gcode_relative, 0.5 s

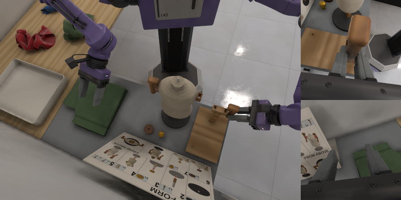R 532 -327 1038, 67 -37 -65, -49 -87 0, 58. L 555 198 905, -23 -72 -66, -95 30 0, 20. Base. Camera 757 -38 1559, -38 -12 -92, -3 99 -12

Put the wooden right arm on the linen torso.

T2 G91 G1 X-17.7 Y-18.3 Z71.9 A0.7 B-0.2 C-0.8 S0.0
